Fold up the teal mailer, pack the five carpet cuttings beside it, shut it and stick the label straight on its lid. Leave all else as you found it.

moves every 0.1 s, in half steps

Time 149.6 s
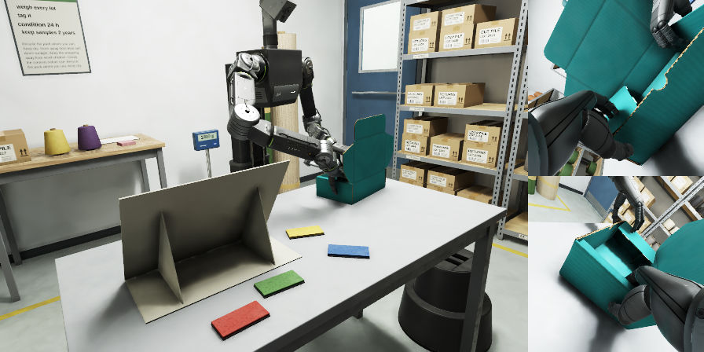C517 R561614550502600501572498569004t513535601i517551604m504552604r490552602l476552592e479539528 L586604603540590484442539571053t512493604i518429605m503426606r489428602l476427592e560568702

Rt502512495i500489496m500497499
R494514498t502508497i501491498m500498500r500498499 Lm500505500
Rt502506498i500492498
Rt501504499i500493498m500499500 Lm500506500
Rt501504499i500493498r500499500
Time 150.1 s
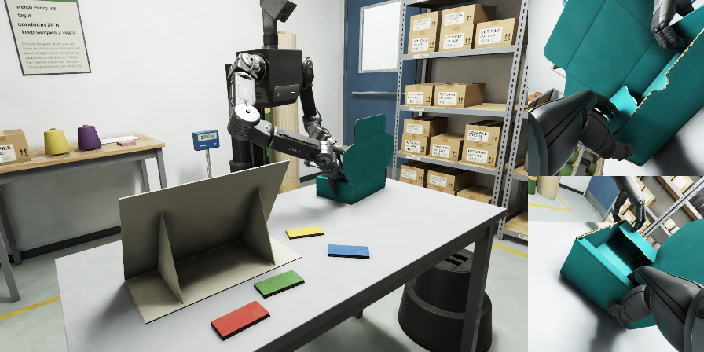C517 R561614550502600501572498569005t513534602i517552605m504553604r490552602l476552592e479540528 L586604603540590484442539571052t512493604i518429605m503426606r489428602l476427592e560568702

Rt501503499i500494498 Lm500506500
Lm500507500
Rr500499500l500499500
R496510498t500502500i500494499
R499516497 Lm500508500
R503524497500498500500m500499500l501499500
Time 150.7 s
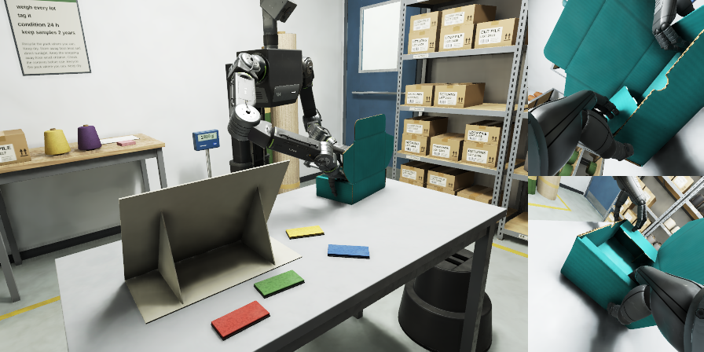C517 R561615550501600501572498569006t513534602i518552605m504553604r489553602l476552592e479540529 L586604603540590484442539571052t512493604i518429605m503427605r489428602l476427592e560568702

R506528496
R508528497500496500500t501504499i499493498m500498500 Lm500509499
R507524499503498499500t501505498l500499500
R505522498506498496500m500498500r500499500 Lm501509499
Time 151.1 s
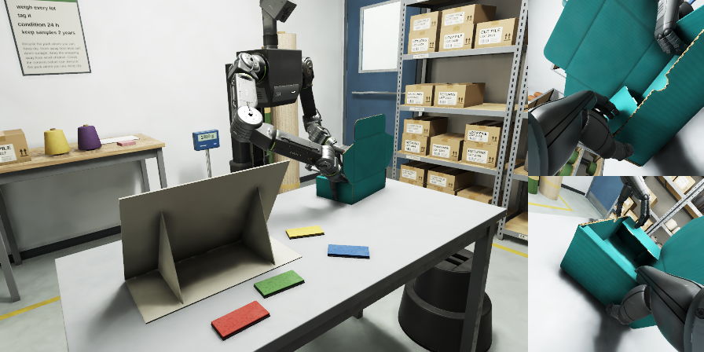C517 R563618550502600501571498570006t514532603i517550605m504551604r490552602l477551592e481542530 L586604603540590484442539571052t512493604i518429605m503427605r489428602l476427592e560568702

R503522497510498491500t500507498i500496499l500499500
R500520496514500488500t500506499i500496499r500499500 Lm501510499
R498520495516500487500t500507498e493518512
R496520494518500488500r500499500l500499500 Lm500511499
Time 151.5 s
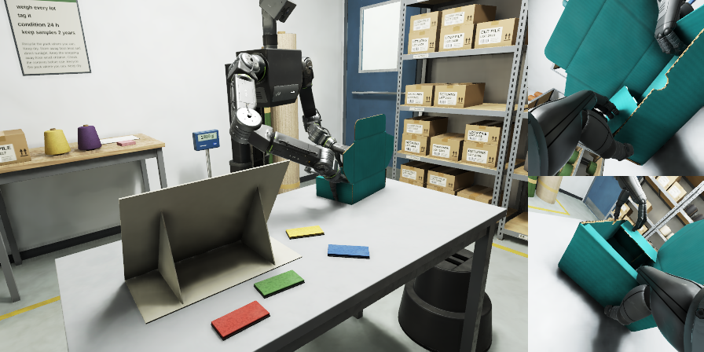C517 R563618550508600505570491571008t514529604i517548605m504550604r490551602l477550592e481544531 L586604603540590484442539571052t512493604i518429605m504427605r489428602l476427592e560568702

R495520491517500490500 Li499500500
Rr500499500
R495522491506502501500l501499500 Lm500511499
R494522493499502506500r500499500
